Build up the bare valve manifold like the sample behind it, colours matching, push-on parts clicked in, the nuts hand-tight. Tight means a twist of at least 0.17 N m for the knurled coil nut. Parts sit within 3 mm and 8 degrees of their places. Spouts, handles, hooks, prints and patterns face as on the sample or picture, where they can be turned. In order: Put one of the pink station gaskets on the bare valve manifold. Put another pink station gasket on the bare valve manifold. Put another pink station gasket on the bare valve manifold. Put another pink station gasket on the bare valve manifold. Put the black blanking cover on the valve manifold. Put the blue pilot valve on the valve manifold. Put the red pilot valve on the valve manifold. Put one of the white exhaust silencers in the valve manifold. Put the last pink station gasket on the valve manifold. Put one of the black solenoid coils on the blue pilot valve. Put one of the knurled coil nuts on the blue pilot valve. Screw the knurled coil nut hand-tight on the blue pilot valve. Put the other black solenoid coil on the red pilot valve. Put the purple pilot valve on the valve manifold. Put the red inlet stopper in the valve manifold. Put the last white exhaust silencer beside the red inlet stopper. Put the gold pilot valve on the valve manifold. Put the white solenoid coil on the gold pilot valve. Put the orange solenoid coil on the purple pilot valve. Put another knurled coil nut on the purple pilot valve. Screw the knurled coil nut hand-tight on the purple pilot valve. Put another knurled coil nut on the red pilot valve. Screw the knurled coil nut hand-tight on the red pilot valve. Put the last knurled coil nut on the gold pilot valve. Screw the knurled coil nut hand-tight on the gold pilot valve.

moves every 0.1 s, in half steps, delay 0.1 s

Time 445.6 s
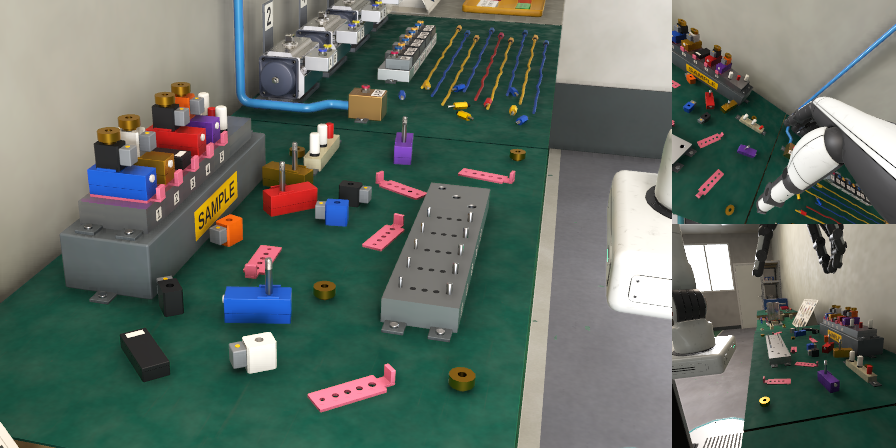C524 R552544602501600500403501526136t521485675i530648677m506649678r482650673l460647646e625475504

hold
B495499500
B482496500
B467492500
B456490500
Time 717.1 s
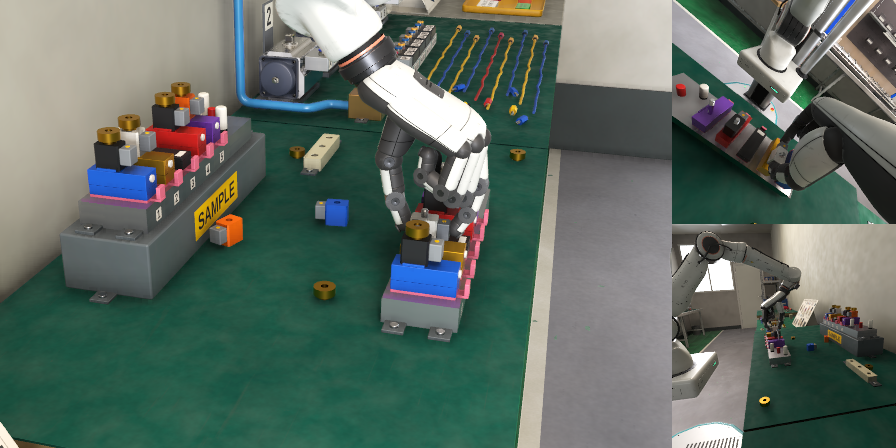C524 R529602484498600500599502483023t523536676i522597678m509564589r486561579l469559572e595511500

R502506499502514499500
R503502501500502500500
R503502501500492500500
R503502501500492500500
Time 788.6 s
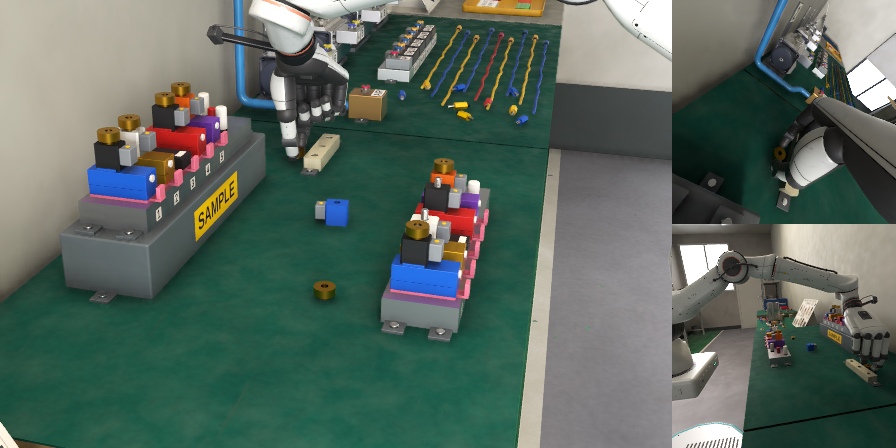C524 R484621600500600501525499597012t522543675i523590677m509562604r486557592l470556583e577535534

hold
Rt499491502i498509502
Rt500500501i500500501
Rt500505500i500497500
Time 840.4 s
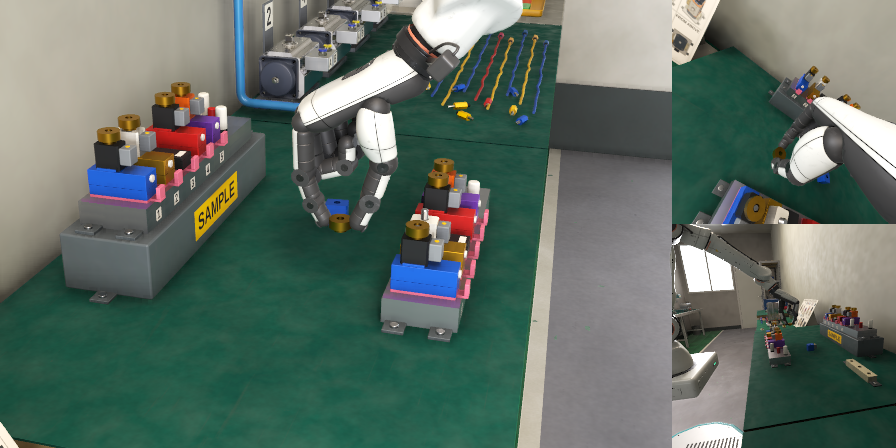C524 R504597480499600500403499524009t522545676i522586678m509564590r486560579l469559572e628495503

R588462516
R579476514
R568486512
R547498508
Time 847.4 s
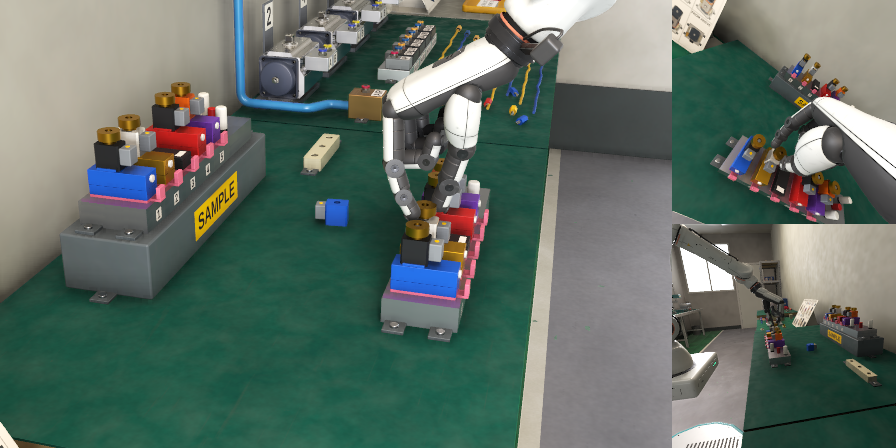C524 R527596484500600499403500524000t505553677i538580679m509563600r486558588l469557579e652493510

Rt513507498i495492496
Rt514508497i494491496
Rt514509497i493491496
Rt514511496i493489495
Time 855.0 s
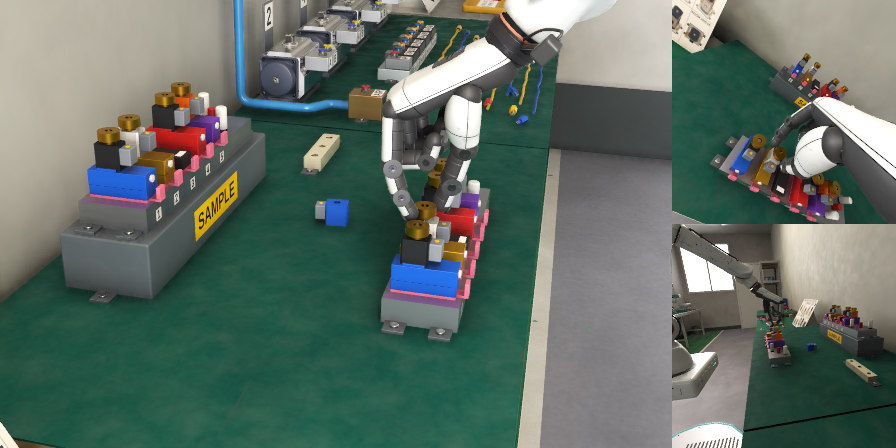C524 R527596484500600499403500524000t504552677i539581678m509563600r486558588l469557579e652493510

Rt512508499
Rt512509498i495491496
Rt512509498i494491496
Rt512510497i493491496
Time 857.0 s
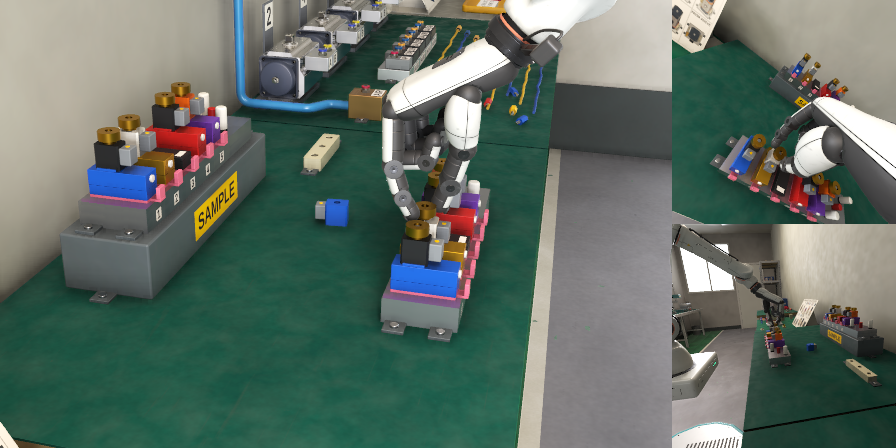C524 R527596484500600499403500524000t505553676i538580678m509563600r486558588l469557579e652493510

Rt512507499i495492497
Rt513507499i495492497
Rt513508498i494492496
Rt513509497i493491496
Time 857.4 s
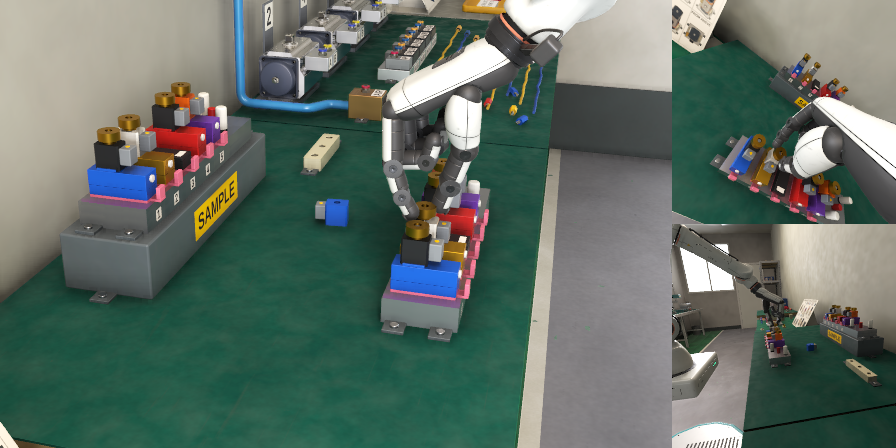C524 R527596484500600499403500524001t508551677i535582679m509563600r486558588l469557579e652493510

Rt514511496i493490495
Rt514512496i494488496
Ri495487496
Rt510515496
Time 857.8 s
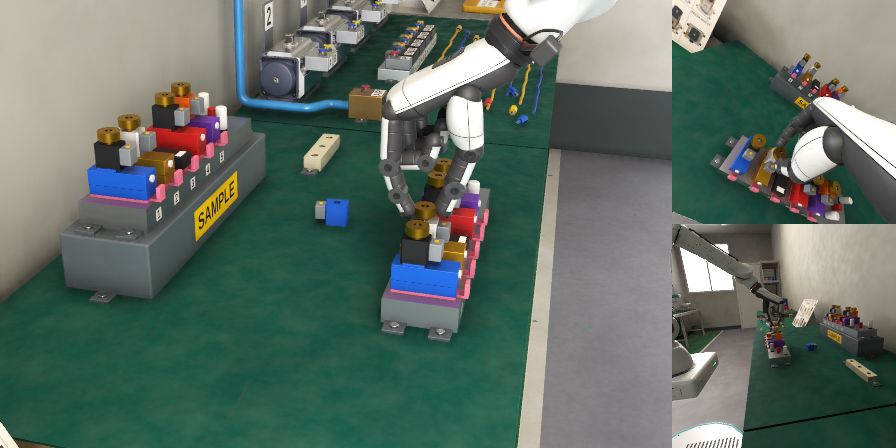C524 R526597484500600499403500524007t515546677i527586679m509563600r486558588l469557579e652493510

Rt503499499i498501499
Rt500496499i500504499
Rt498496499i501504499
Rt493498500i506502500
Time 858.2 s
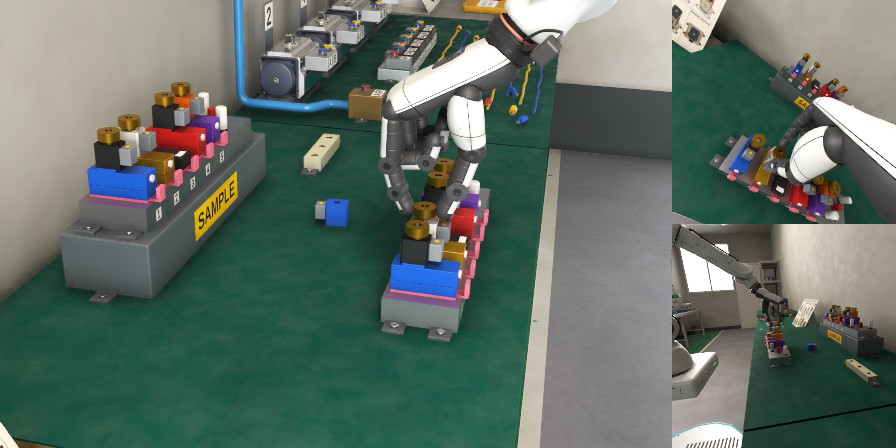C524 R527597484500600499403500524012t522543677i522589678m510563600r486558588l469557579e652493510

Rt486503500i512498500
Rt483507500i516493500
Rt487509500i512491500
Rt496510500i504491500
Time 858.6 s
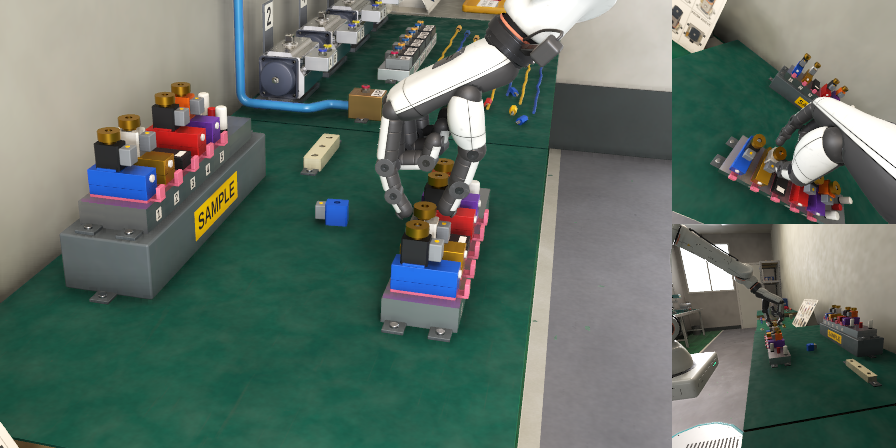C524 R527596484500600499403500524011t509544677i534589678m509563600r486558588l469557579e652493510

Rt505512499i497488498
Rt510513498i493486496
Rt512508499i495491497
Ri495492497
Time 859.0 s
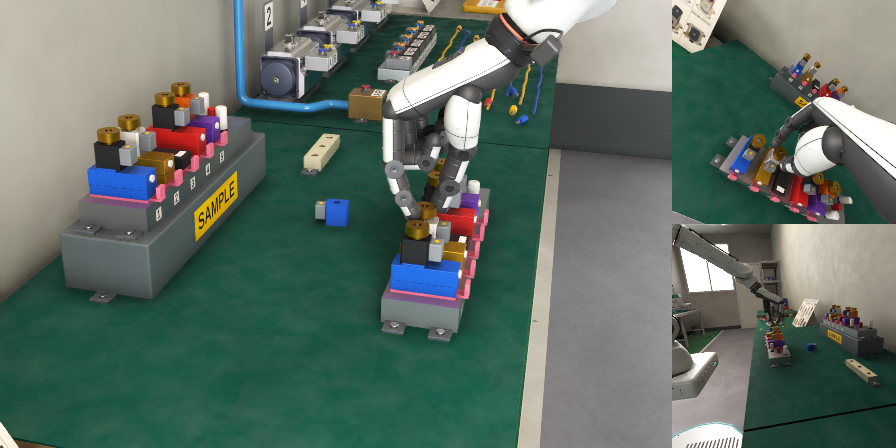C524 R527597484500600499403500524000t505553677i538580678m509563600r486558588l469557579e652493510

Rt512508499i495492497
Rt512509497i494491496
Rt513509497i494491496
Rt513510496i493490496
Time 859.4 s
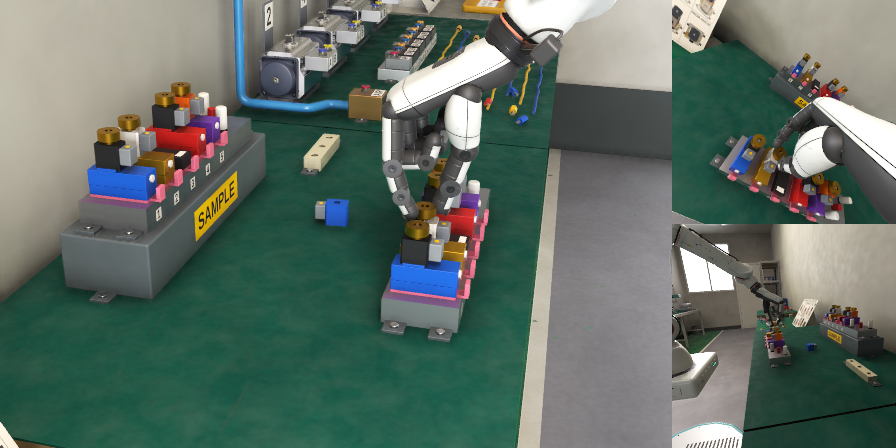C524 R527596484500600499403500524002t510550677i534583679m509563600r486558588l469557579e652493510

Rt513511496i494489496
Ri494488496
Rt510514496
Rt504500500i497501500
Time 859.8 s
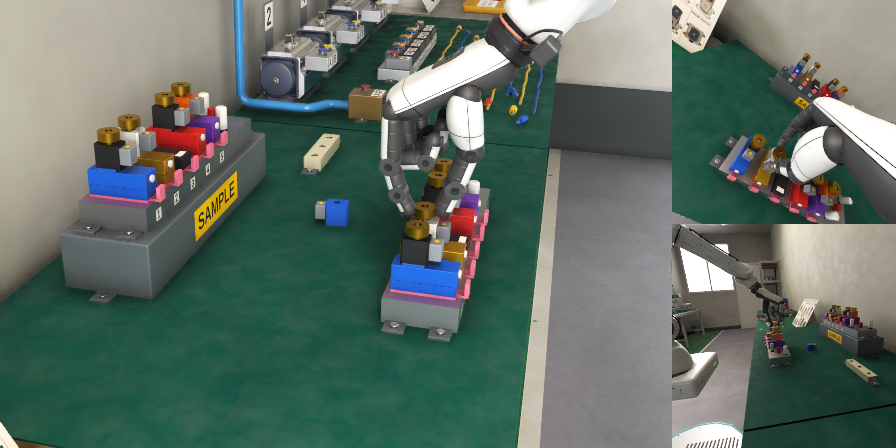C524 R526597484500600499403500524008t518546677i525586679m509563600r486558588l469557579e652493510

Rt502497499i499504499
Rt501496499i500505499
Rt496497499i503503499
Rt489500500i510500500
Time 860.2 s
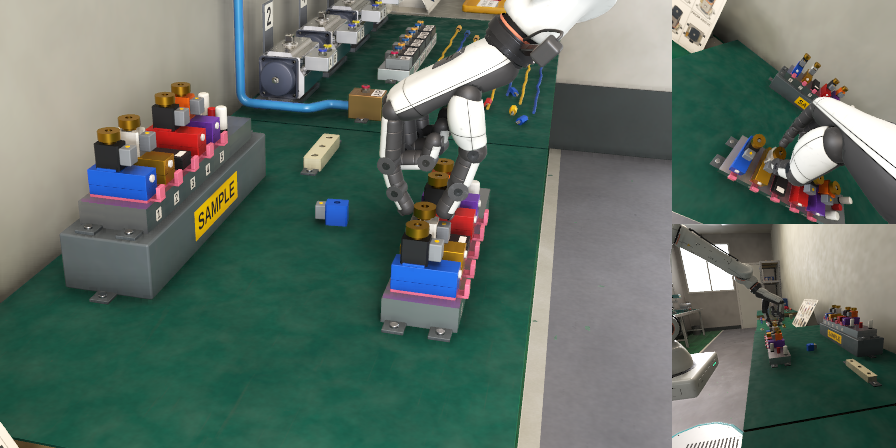C524 R527596484500600499403500524012t522543676i522590678m510563600r486558588l469557579e652493510

Rt484505500i515495500
Rt485509500i515492500
Rt492510500i508491500
Rt501511500i499489499
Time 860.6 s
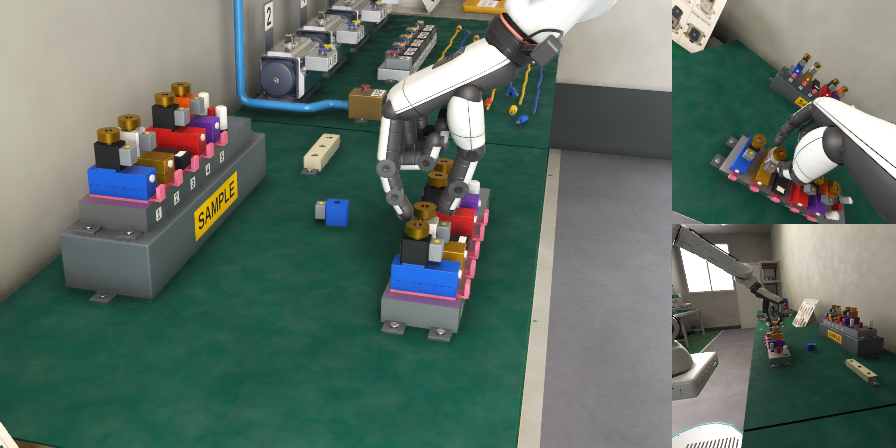C524 R527596484500600499403500524008t506546676i537587678m509563600r486558588l469557579e652493510

Rt509513499i494487497
Rt510512498i493487496
Rt512508499i495491497
Ri495492497
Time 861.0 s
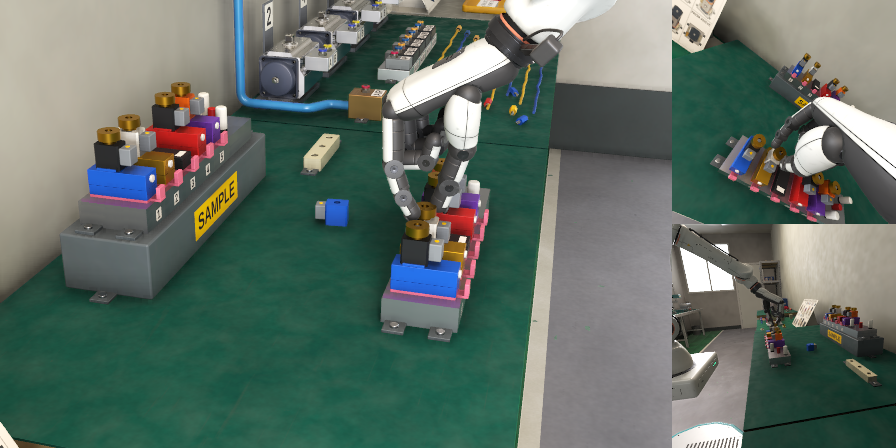C524 R527596484500600499403500524000t505553677i538580678m509563600r486558588l469557579e652493510

Rt513507498i494492496
Rt514508497i493491496
Rt515509497i493491496
Rt514511497i493489496
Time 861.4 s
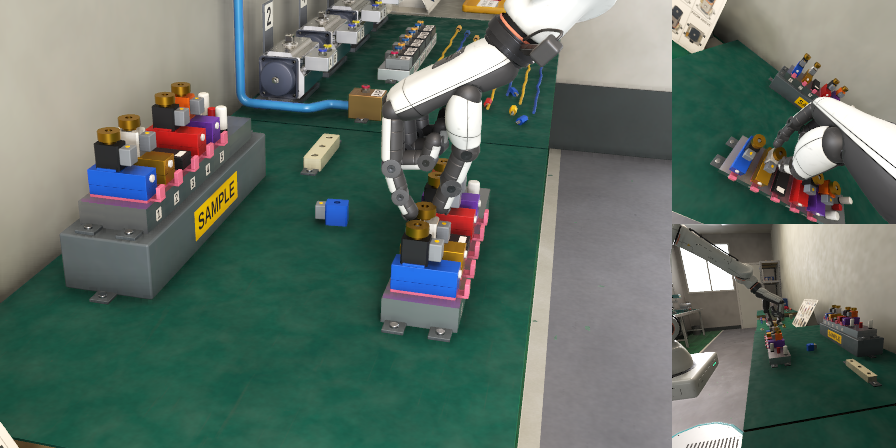C524 R526596484500600499403500524003t509549677i533583679m509563600r486558588l469557579e652493510

R503500501t514513496i494488496
Ri495487496
Rt508515495
Rt501498499i499502499
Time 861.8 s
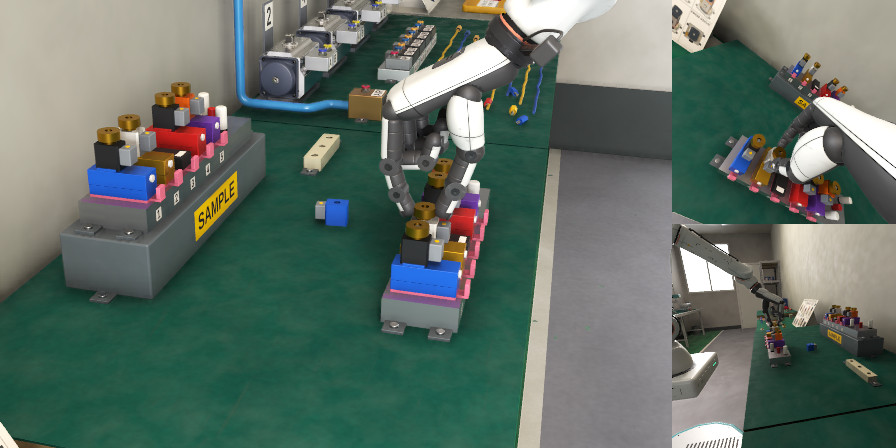C524 R527597484500600499403500524008t520546677i524587679m509563600r486558588l469557579e652493510

Rt499495500i500505500
Rt497495500i502504500
Rt491498500i507501500
Rt485503500i513497500
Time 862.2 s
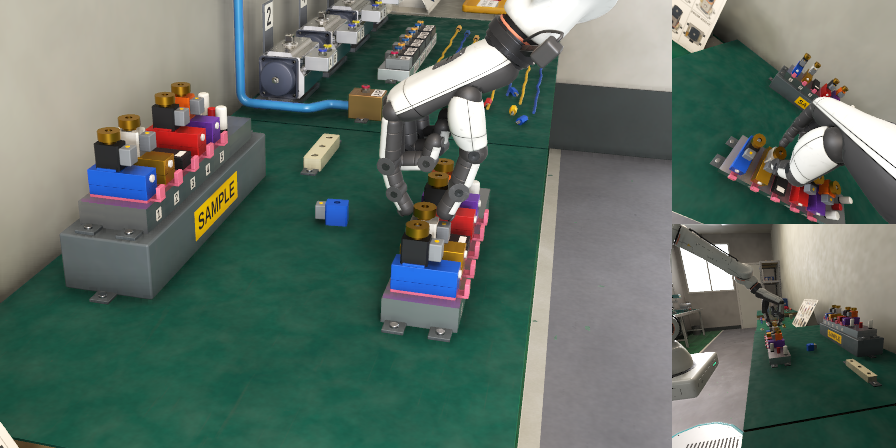C524 R527597484500600499403500524014t522542677i522591679m510563600r486558588l469557579e652493510

Rt483508500i515493500
Rt489509500i511492500
Rt498511499i503490499
Rt507513498i496488497
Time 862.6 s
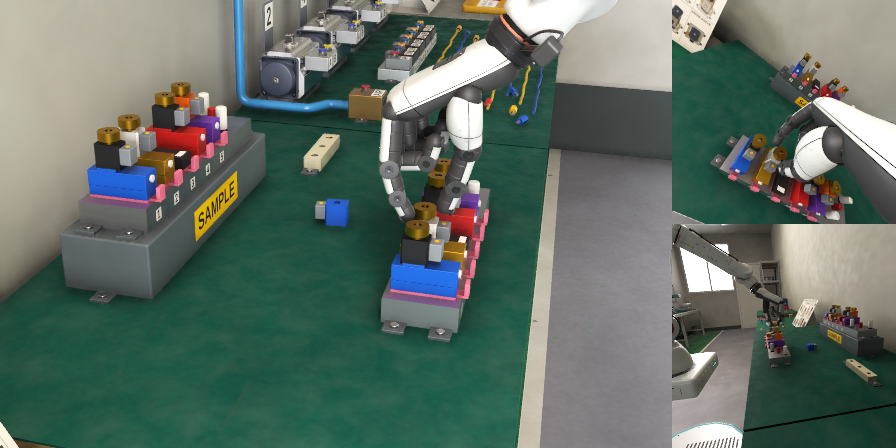C524 R527597484500600499403500524005t504547677i539585679m509563600r486558588l469557579e652493510

Rt510513498i493486496
Rt512508499i495491497
Ri495492497
Rt512507499i495492497
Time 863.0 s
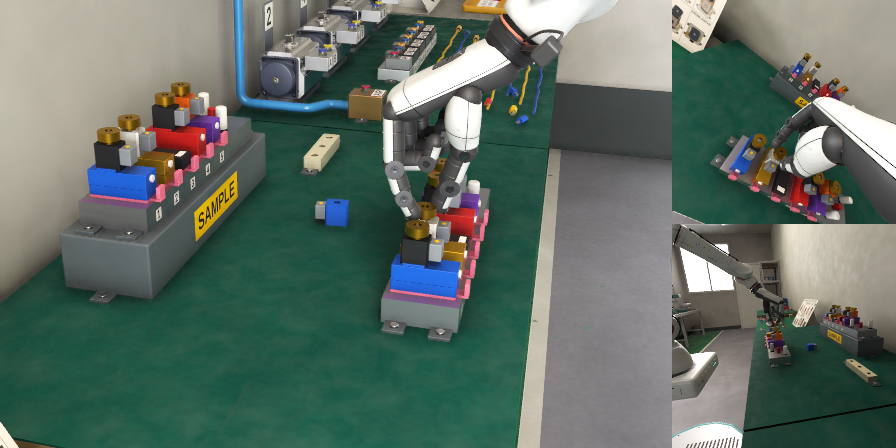C524 R527597484500600499403500524000t506553676i537580678m509563600r486558588l469557579e652493510

Rt512508498i494492496
Rt513509497i493491496
Rt514510496i493490495
Rt513511496i493489496
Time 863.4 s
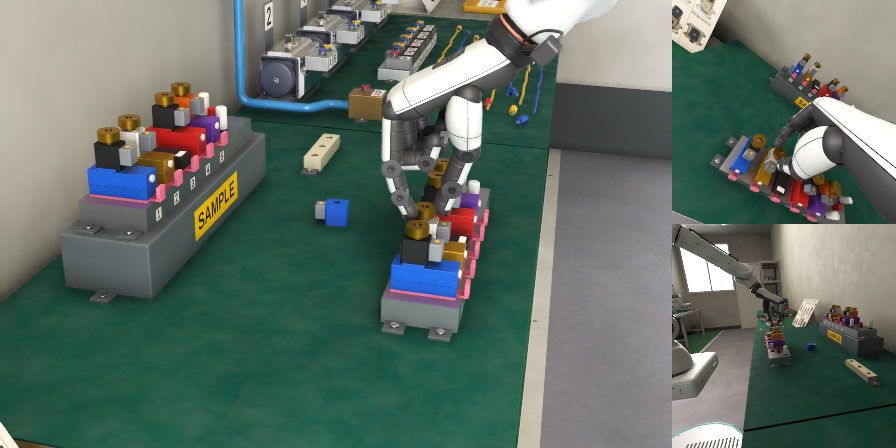C524 R527597484500600499403500524003t510549677i533583679m509563600r486558588l469557579e652493510

Rt512513496i495487496
hold
Rt503499500i498501500
Rt501496499i499503499
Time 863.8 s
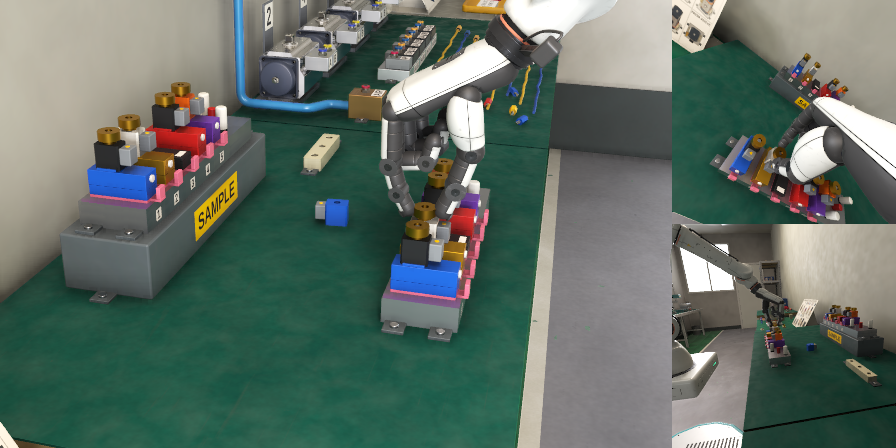C524 R527597484500600499403500524009t521546677i523588679m509563600r486558588l469557579e652493510

Rt500496499i500504499
Rt496498499i505502499
Rt488501500i511498500
Rt483506500i515494500
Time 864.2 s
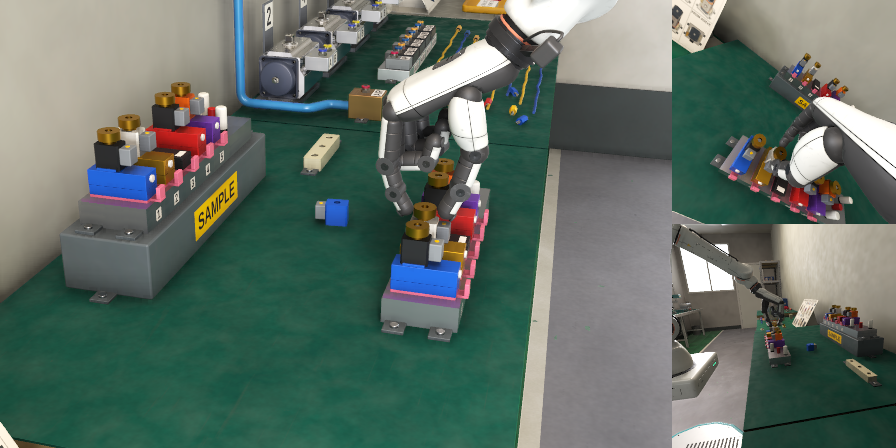C524 R527597484500600499403500524014t520542676i523591678m510563600r486558588l469557579e652493510

Rt485509500i514492500
Rt494510500i506491500
Rt504512499i498489498
Rt510513499i493486497
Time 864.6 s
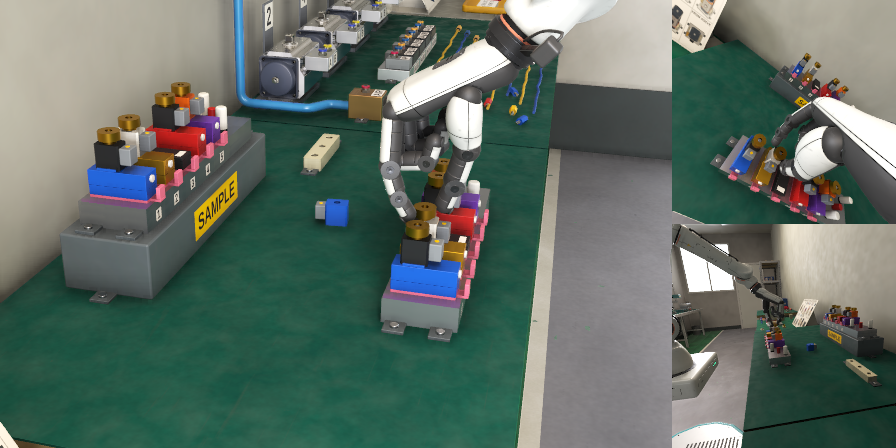C524 R527597484500600499403500524003t503549676i540583678m509563600r486558588l469557579e652493510

Rt512509499i494490497
Rt512508499i495491497
Rt513508498i495491496
Rt513509498i494491496
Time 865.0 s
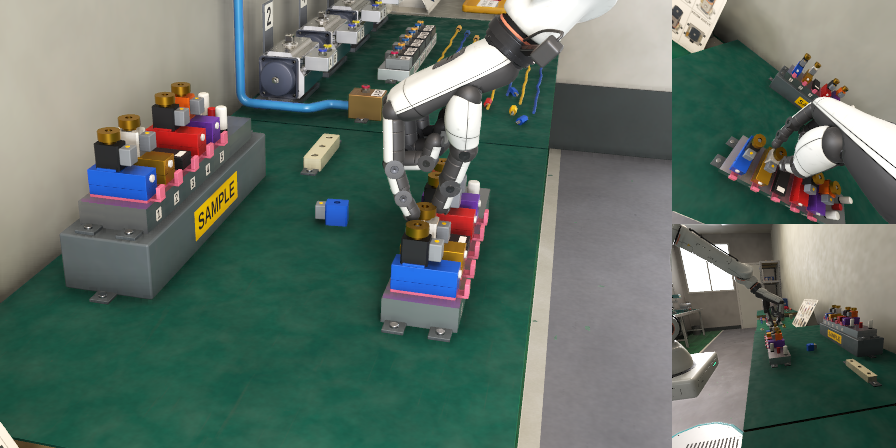C524 R527597484500600499403500524000t506551677i536581679m509563600r486558588l469557579e652493510

Rt513510497i493491496
Rt513511497i493490496
Rt512512496i493489496
Rt511513495i494487495
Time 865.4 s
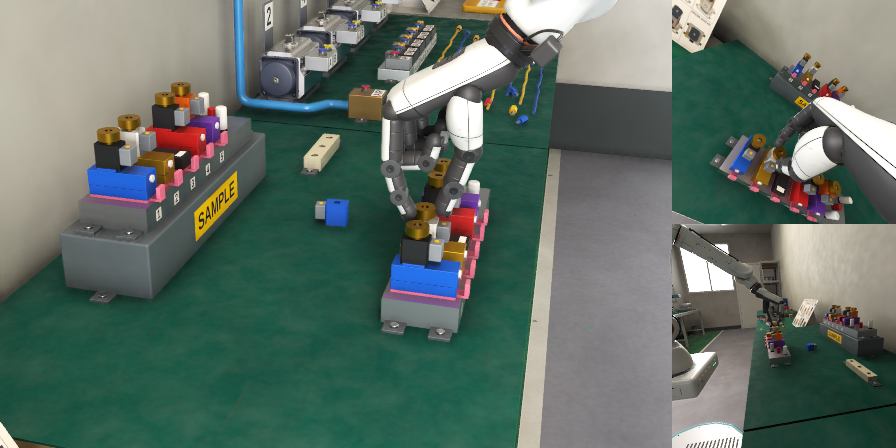C524 R527597484500600499403500524005t513548677i531585679m509563600r486558588l469557579e652493510

Rt509514495
Rt503500499i497500499
Rt500497500i499503500
Rt500495500i500505500
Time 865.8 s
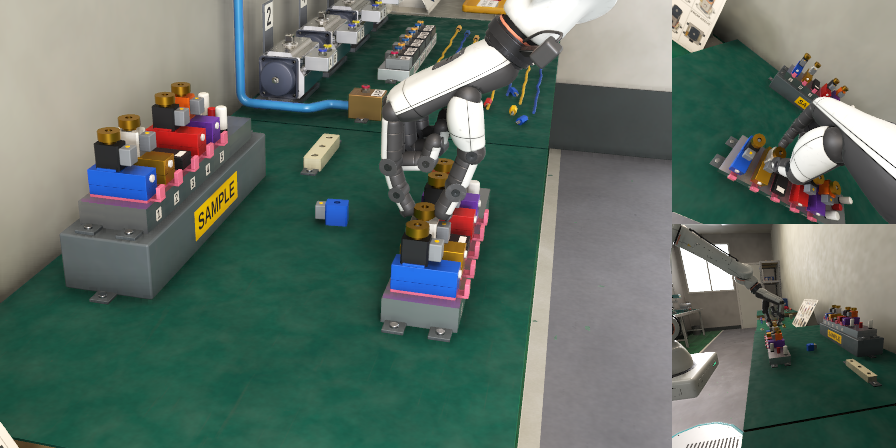C524 R527597484500600499403500524008t522546677i522587679m510563600r486558588l469557579e651493510

Rt497497500i503503500
Rt491499500i509500500
R501500502t484505500i514496500
Rt484508500i515492500
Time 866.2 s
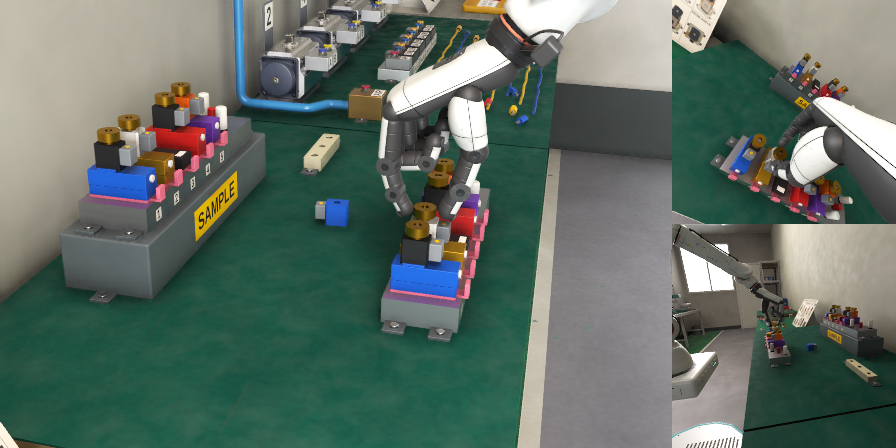C524 R527597484500600499403500524014t518542677i526591679m510563600r486558588l469557579e652493510

Rt490509500i509492500
Rt500511499i501490498
Rt508513499i495487497
Rt510513498i493487496
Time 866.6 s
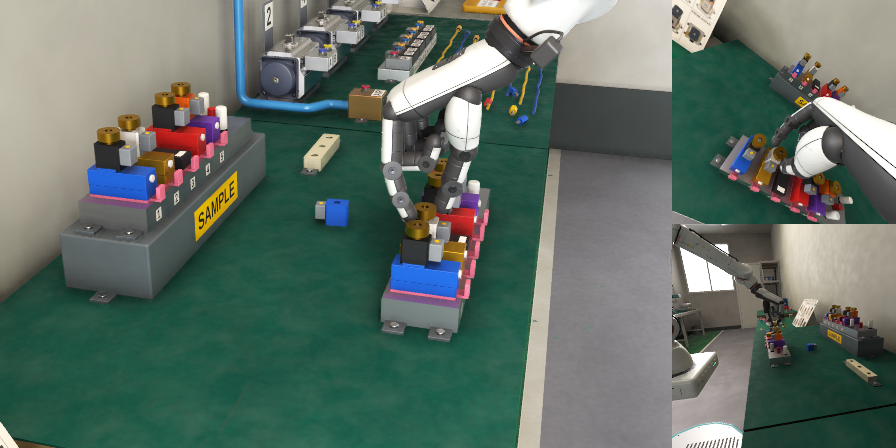C524 R527597484500600499403500524000t504551677i539582678m509563600r486558588l469557579e651493510

Rt512507499i495491497
Ri495492497
Rt513507498i495492496
Rt513508497i494492496
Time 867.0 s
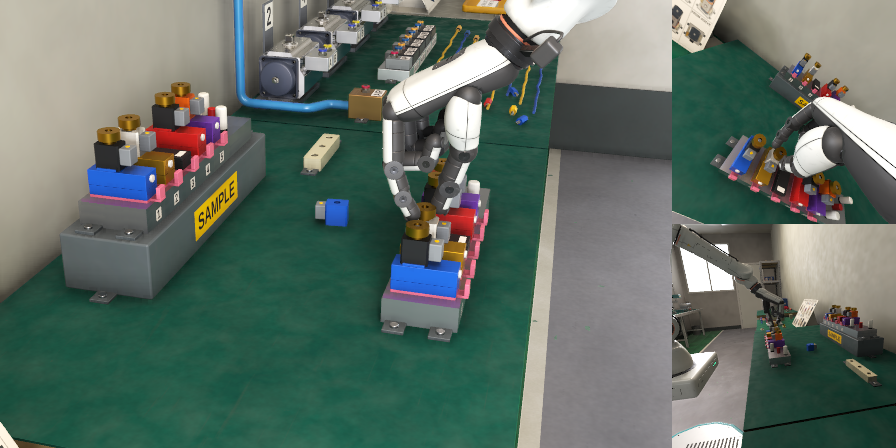C524 R527597484500600499403500524000t507552677i536581678m509563600r486558588l469557579e651493510

Rt513509497i493491496
Rt513510496i492490496
Rt513512496i493489496
Rt512513496i495487496
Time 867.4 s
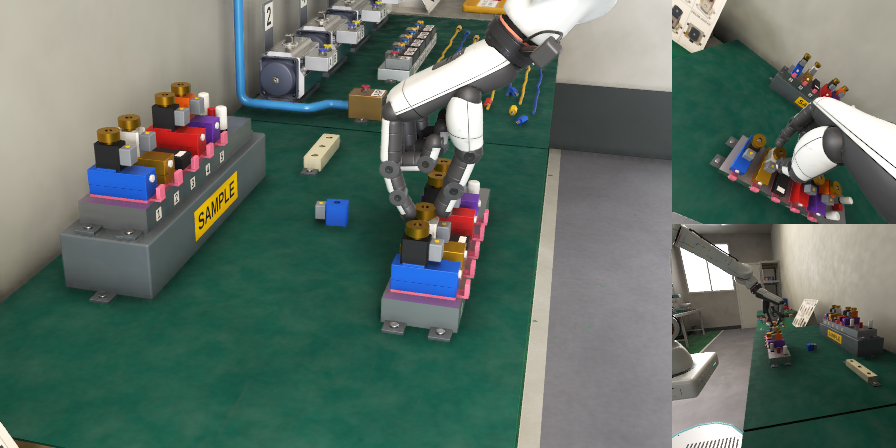C524 R526597484500600499403500524006t514547677i529585679m509563600r486558588l469557579e651493510

Ri498487496
Rt503499500i498501500
Rt501496499i500504499
Rt498496499
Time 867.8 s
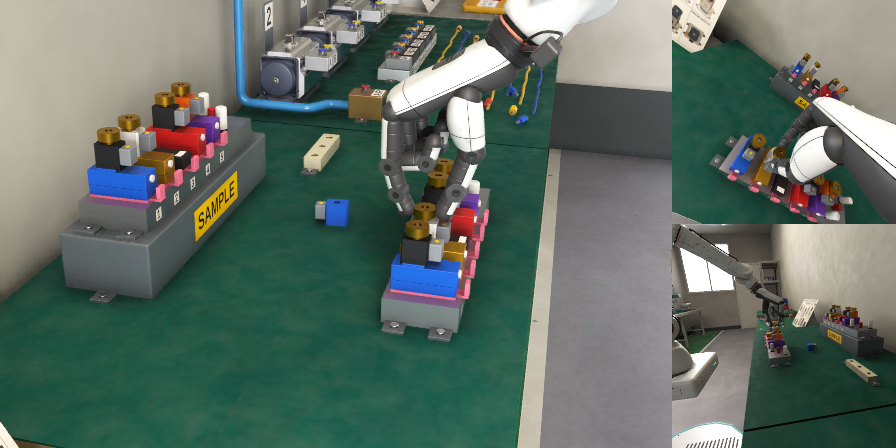C524 R527597484499600499403500524010t522545677i522588679m510563600r486558588l469557579e652493510

Rt493499500i506502500
Rt486503500i512497500
Rt484507500i516493500
Rt487509500i512491500
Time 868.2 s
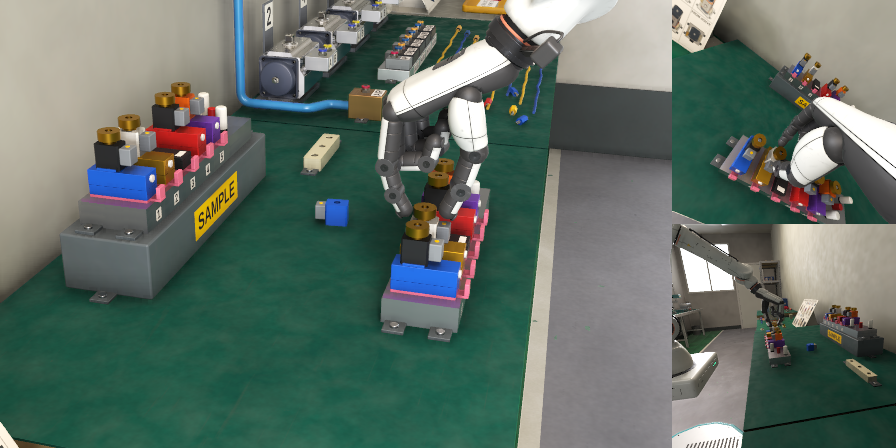C524 R527597484500600499403500524014t515542677i528591679m509563600r486558588l469557579e651493510

Rt496510500i504491500
Rt505512499i497489498
Rt511513498i494487496
Rt512508499i494490497
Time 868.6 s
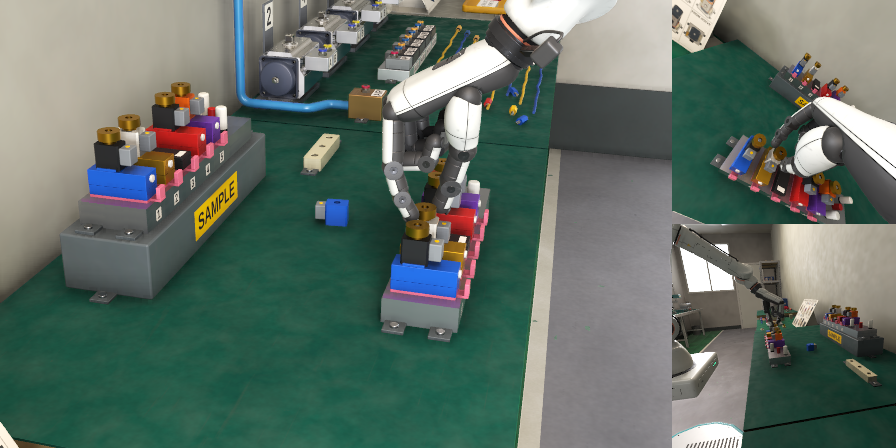C524 R527597484500600499403500524000t504552677i538581678m509563600r486558588l469557579e651493510

Rt512508499i495491497
Rt512508499i494491497
Rt512509498i494491496
Rt512510497i493490496
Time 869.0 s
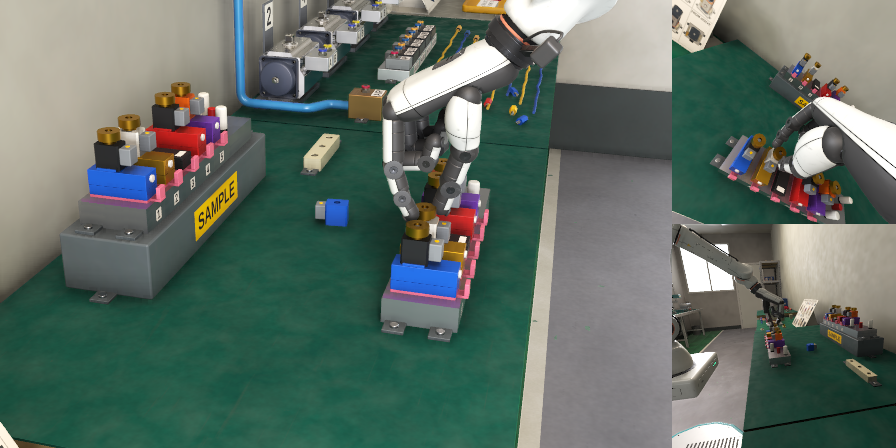C524 R527597484500600499403500524001t508550677i535582679m509563600r486558588l469557579e652493510

Rt513511496i494490495
Rt512512495i494488495
Rt511513495i495488495
Rt509514496i496487496
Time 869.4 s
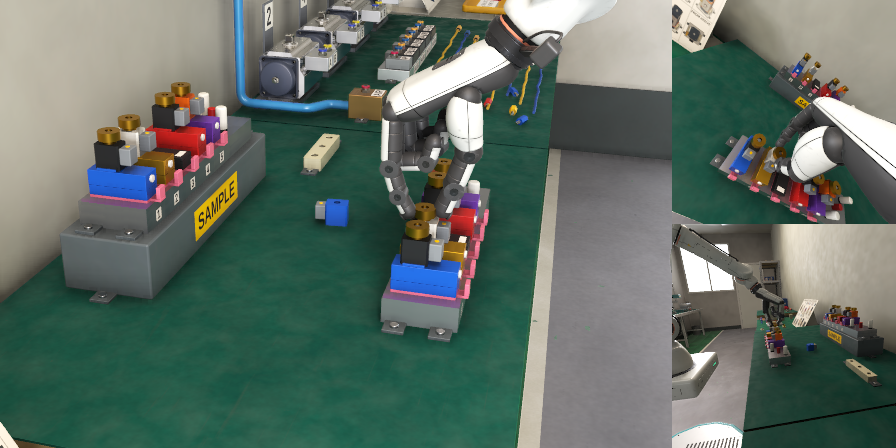C524 R527597484500600499403500524007t517547677i528586679m509563600r486558588l469557579e651493510

Rt503499500i497501500
Rt501496500i499503500
Rt500495500i500504500
Rt497497500i504503500
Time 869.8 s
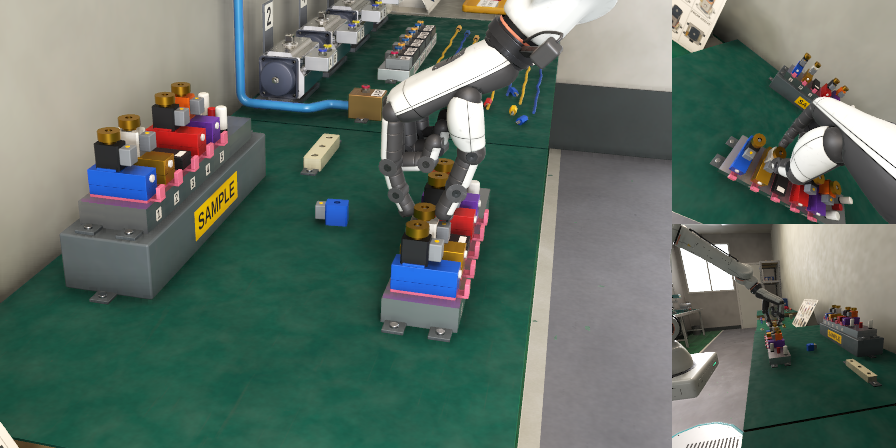C524 R527597484500600499403500524010t521544677i522589679m510563600r486558588l469557579e651493510

Rt489500500i510500500
Rt484506500i515495500
Rt484509500i514492500
Rt492510499i508491499
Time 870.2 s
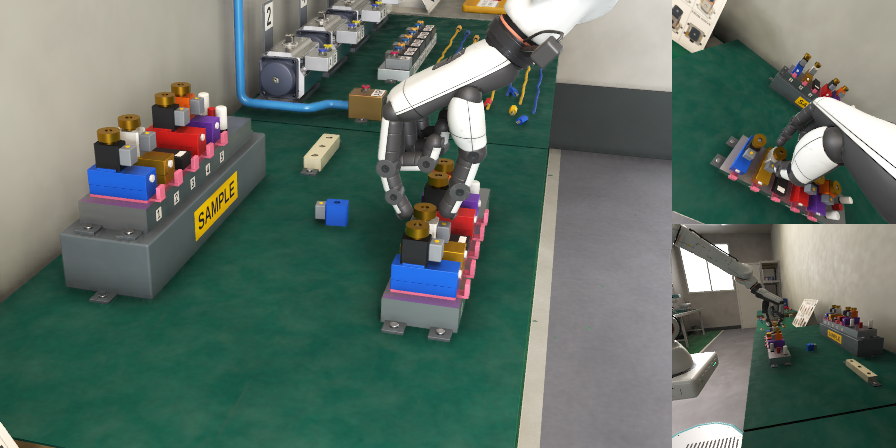C524 R527597484500600499403500524012t511543677i532590679m509563600r486558588l469557579e651493510

Rt502511499i500490498
Rt509513498i494487497
Rt510512498i493487496
Rt512507499i495491497
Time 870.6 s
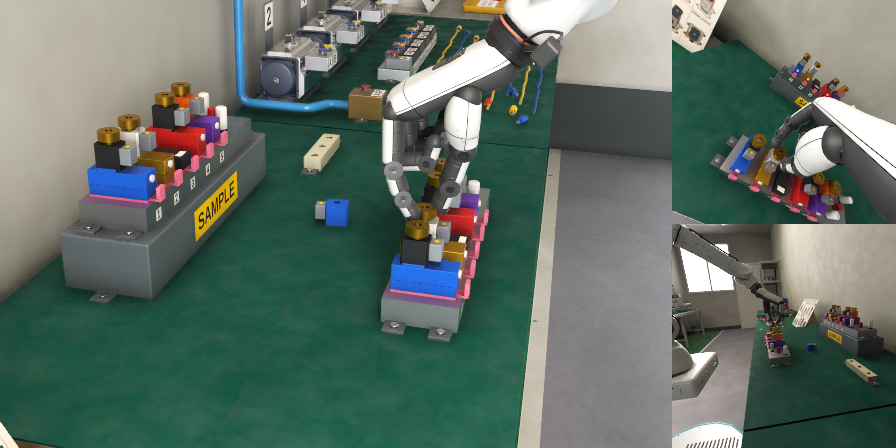C524 R527597484500600499403500524000t505553677i538580678m509563600r486558588l469557579e651493510

Ri495492497
R501500502t513507498i494492496
Rt513508498i493492496
Rt514509497i493491496
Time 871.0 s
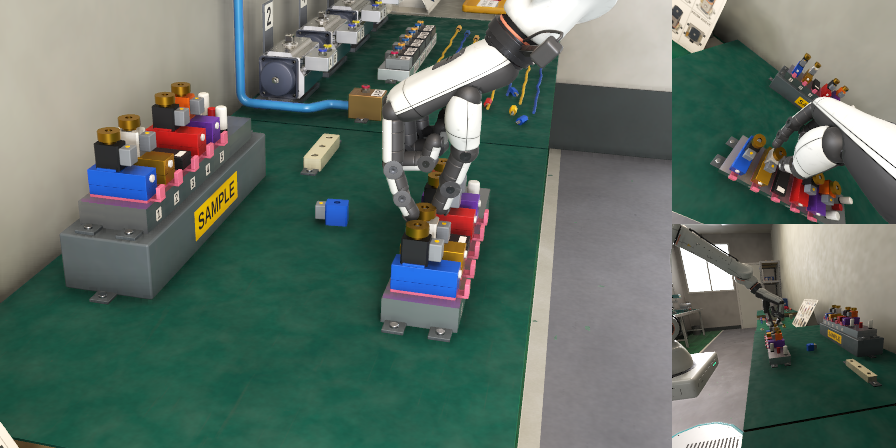C524 R527597484500600499403500524001t508551677i535582679m509563600r486558588l469557579e651493510

Rt514511496i493489496
Rt514512496i494488496
Rt512514496i496487496
hold
